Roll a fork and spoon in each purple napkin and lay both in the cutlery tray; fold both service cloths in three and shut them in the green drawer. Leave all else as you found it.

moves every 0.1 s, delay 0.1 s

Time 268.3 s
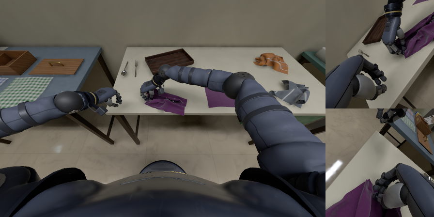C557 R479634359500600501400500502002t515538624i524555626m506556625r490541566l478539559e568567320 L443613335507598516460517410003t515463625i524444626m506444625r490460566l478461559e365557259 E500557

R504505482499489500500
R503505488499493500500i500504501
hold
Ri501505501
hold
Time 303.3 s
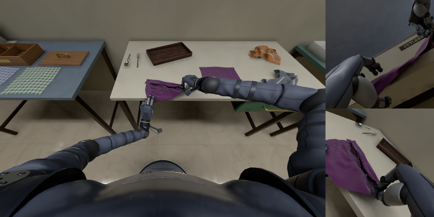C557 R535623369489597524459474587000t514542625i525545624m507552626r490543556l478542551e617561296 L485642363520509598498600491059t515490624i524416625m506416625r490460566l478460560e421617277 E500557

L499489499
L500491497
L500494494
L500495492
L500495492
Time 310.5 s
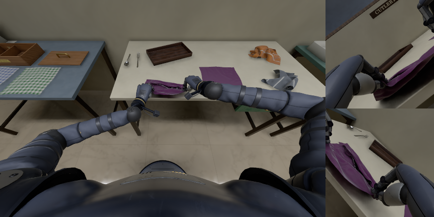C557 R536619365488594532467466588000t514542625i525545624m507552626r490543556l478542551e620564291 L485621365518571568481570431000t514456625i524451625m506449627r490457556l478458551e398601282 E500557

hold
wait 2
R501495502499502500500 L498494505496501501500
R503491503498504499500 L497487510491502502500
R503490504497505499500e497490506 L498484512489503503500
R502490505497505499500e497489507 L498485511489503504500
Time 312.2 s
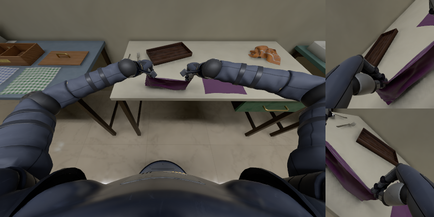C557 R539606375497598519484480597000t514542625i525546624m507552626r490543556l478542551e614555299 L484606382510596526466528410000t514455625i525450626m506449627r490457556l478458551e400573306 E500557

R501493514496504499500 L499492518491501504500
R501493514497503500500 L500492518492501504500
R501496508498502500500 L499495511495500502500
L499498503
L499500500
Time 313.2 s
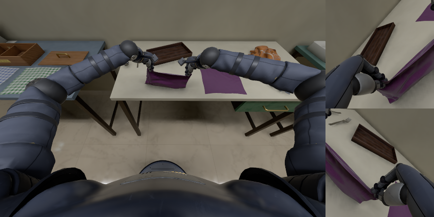C557 R539603381498599514489486598000t514542625i526546624m507552626r490543556l478542551e610552304 L484602389505599513463514408000t514455625i525450626m506449627r490457556l478458551e408565312 E500557

hold
hold
hold
hold
hold
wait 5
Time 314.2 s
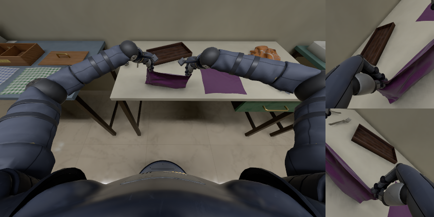C557 R539603381498599514489486598000t514542625i526546624m507552626r490543556l478542551e610552304 L484602389505599513464514408000t514455625i525450626m506450627r490457556l478458551e408565312 E500557

hold
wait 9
R501500499 L499500498 B501500500
R501500497 L499500497 B502500500
R501500495 L500500496 B504500500
R501501494 L500500495 B506500500
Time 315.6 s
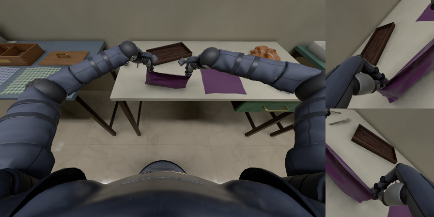C557 R539603380498599514489486598000t514542625i526546624m507552626r490543556l478542551e610552304 L484602389505599513464514408000t514455625i525450626m506450627r490457556l478458551e407565312 E500557

R501501494 L499500493 B507500500
R501501492 L499501492 B508500500
R500500490e504496497 L499500491 B509500500
R501500489 L499500490 B510500500
R501500488 L499500488 B511500500
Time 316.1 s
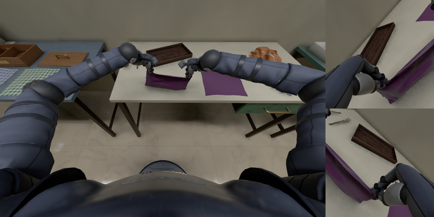C557 R539603376498599514489486598000t514542625i526546624m507552626r490543556l478542551e612552302 L484603385505599513464514408000t514455625i525450626m506450627r490457556l478458551e405566311 E500557

R501500487 L500500487 B512500501
R500500487 L499500487 B513500501
R500500486 L499500486 B514500500
R501500485 L499500485 B515500500
R501500484 L500500484 B515500500
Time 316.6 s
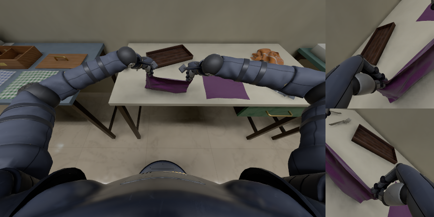C557 R539603369498599514489486598000t514542625i526546624m507552626r490543556l478542551e614552300 L484602378505599513464514408000t514455625i525450626m506450627r490457556l478458551e402567309 E500557

R501501483 L500500484e493498496 B515500500
R501501483 L499500483 B516500500
R500500483 L499500483 B517500501
R499500483 L498501484 B516500501
R500500484 L498500484 B516500500
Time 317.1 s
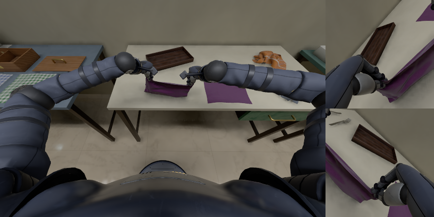C557 R539603361498599514489486598000t514542625i526546624m507552626r490543556l478542551e617553297 L484603369505599513464514408000t514455625i525450626m506450627r490457556l478458551e399567307 E500557

R501500483 L500499483 B516500500
R501500483e505498495 L500499483 B516500500
R501500484e504495496 L500500484 B516500500
R501500485e503498496 L499501484 B515500500
R500500485 L499501485 B514500501
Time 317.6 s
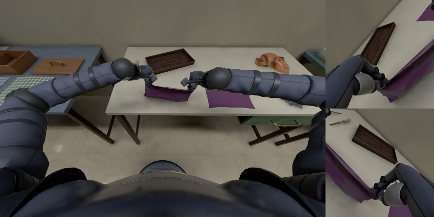C557 R539603352498599514489486598000t514542625i526546624m507552626r490543556l478542551e620552294 L484602360505599513464514408000t514455625i525450626m506450627r490457556l478458551e396568304 E500557

R500499485 L499500485 B514500501
R501500486 L499499486 B513500500
R501501488 L500500488 B512500500
R500501489 L500500489 B511500500
R500500489 L499500489 B510500500
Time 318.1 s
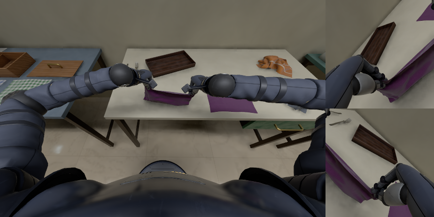C557 R539603344498599514489486598000t514542625i526546624m507552626r490543556l478542551e622552292 L484602352505599513464514408000t514455625i525450626m506450627r490457556l478458551e394569302 E500557

R500500490 L499500490 B508500500
R501499492 L499500492e497497499 B507500500
R501499493 L499499493 B506500500
R501500495 L499499495 B505500500
R500500497 L499500497 B504500500
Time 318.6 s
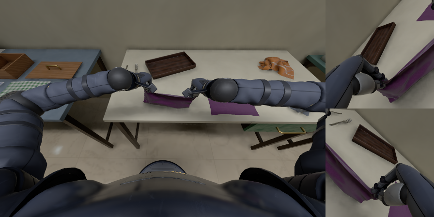C557 R539603339498599514489486598000t514542625i526546624m507552626r490543556l478542551e622553291 L483602348505599513463514408000t514455625i525450626m506450627r490457556l478458551e393568302 E500557

R500500498 L499500497
hold
hold
hold
hold
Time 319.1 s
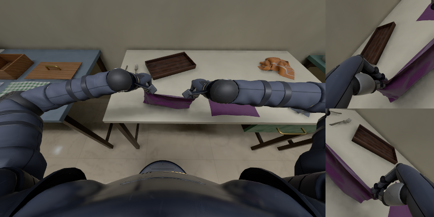C557 R539603338498599514489486598000t514542625i526546624m507552626r490543556l478542551e622553291 L483602347505599513464514408000t514455625i525450626m506450627r490457556l478458551e393568302 E500557

R500500502 L500500502
R501502511496501499500 L502502512496500501500
R503503521492501499500 L503503521493500503500
R504505526491501499500 L504505526492500504500
R504506525491502499500 L504507526491501503500
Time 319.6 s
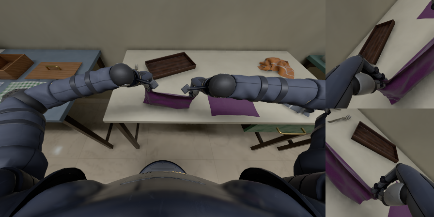C557 R540604343499600508490492599000t514542625i526546624m507552626r490543556l478542551e621552293 L484603352503600508463508407000t514455625i525450626m506450627r490457556l478458551e396567305 E500557

R503508523491502499500 L504507523492501503500
R503509522491501499500 L503508521492500504500
R503511521491501500500 L503511521492500504500
R503513521491502500500e489499511 L504513521492500503500
R503516521491502499500 L504516521492500503500
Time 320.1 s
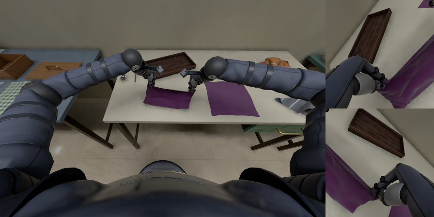C557 R542608355500600491493509599000t514542625i526546624m507552626r490543556l478542551e616552298 L486608363496600491463491408000t514456625i525450626m506450627r490457556l478458551e406566311 E500557

R503517519491501499500 L503519519492500504500
R503519516491501499500 L502520516492500504500
R502519513492501500500 L502520512492500503500
R502520509492501500500 L502520508492500503500
R502520507492501499500 L501520506493500503500e517501506
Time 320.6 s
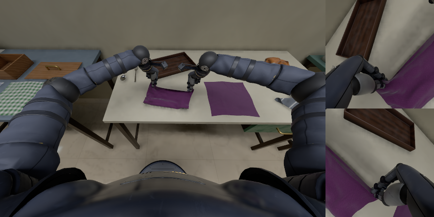C557 R543618363501596473496527596000t514542625i526546624m507552626r490543556l478542551e609555304 L488618372490596475464474411000t514456625i525450626m506450627r490457556l478458551e417568316 E500557

R501520505493500499500 L501520505494500503500
R500520504493500500500 L500520504494500503500
R501521504492500500500 L500522502493500503500
R501521503493500499500 L500521502493500503500
R501513501496500499500 L500513501
